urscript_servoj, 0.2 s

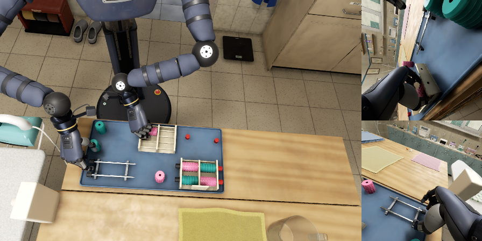R joints 47 56 -69 110 28 -57 91, 553 -221 111, 12 33 -94, 94 -34 0, 32, tips 15 14 124, 15 79 125, 6 44 74, -10 40 66, -21 39 60. L joints 60 5 -105 92 15 -96 65, 471 -5 35, 17 55 -82, -93 36 4, 18, tips 15 -25 124, 15 -70 125, 6 -45 62, -10 -43 55, -22 -42 50. Torso joints 826. Camera 856 -84 937, -39 22 -89, 31 95 10
servoj([0.8134, 0.9785, -1.2004, 1.9202, 0.4858, -0.9966, 1.5821]) # right
rq_move(170) # right
set_thumb([0.015, 0.014, 0.124]) # right
set_index([0.015, 0.079, 0.125]) # right
set_middle([0.006, 0.044, 0.074]) # right
set_ring([-0.010, 0.040, 0.066]) # right
set_little([-0.021, 0.039, 0.060]) # right
servoj([1.0428, 0.0887, -1.8342, 1.6031, 0.2634, -1.6758, 1.1343]) # left
rq_move(208) # left
set_thumb([0.015, -0.025, 0.124]) # left
set_index([0.015, -0.070, 0.125]) # left
set_middle([0.006, -0.045, 0.062]) # left
set_ring([-0.010, -0.043, 0.055]) # left
set_little([-0.022, -0.042, 0.050]) # left
set_torso([0.826])

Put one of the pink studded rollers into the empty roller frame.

servoj([0.8131, 0.9790, -1.2005, 1.9195, 0.4862, -0.9950, 1.5818]) # right
rq_move(169) # right
servoj([1.0405, 0.0883, -1.8338, 1.5993, 0.2622, -1.6706, 1.1346]) # left
rq_move(249) # left
set_thumb([0.016, -0.037, 0.121]) # left
set_index([0.016, -0.058, 0.122]) # left
set_middle([0.006, -0.044, 0.063]) # left
set_ring([-0.010, -0.043, 0.056]) # left
set_little([-0.021, -0.041, 0.051]) # left
